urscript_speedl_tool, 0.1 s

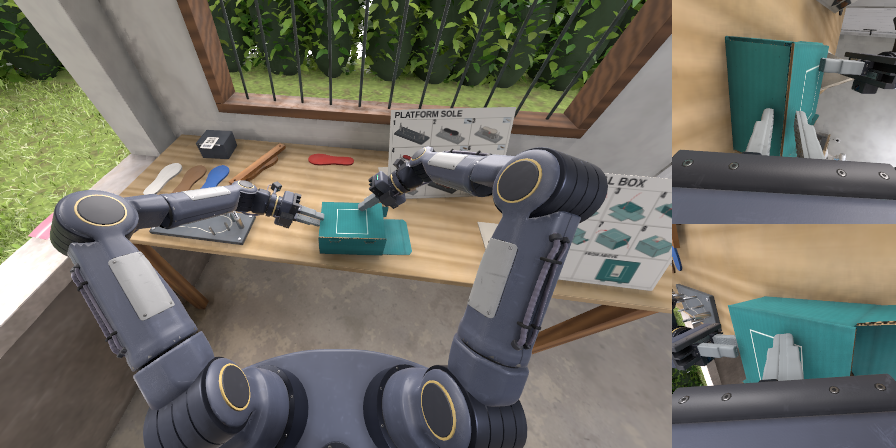R 84 543 515, -67 74 4, 74 67 -3, 0. L -54 556 473, 91 41 -2, 41 -91 -1, 23. Base. Head 0 51. Camera 634, 0 77 63, 100 0 0

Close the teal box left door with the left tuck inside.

speedl(in_tool([0.007, -0.002, -0.025, -0.04, 0.01, 0.02]), a=5) # right
rq_move(255) # right
speedl(in_tool([-0.001, 0.026, -0.064, 0.00, 0.00, 0.00]), a=5) # left
rq_move(191) # left
set_base([0.000, 0.000, 0.00])
set_head([0.00, 0.00])
